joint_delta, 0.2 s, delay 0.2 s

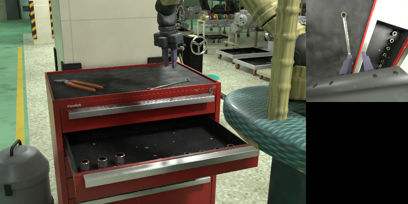R joints -27 41 -13 89 2 50 77, 588 152 304, 5 -11 -99, -88 -48 1, 29. Torso joints 769. Camera -692 673 605, 90 -31 -31, -33 -94 -1

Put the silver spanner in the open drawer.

R455600481398524520609500
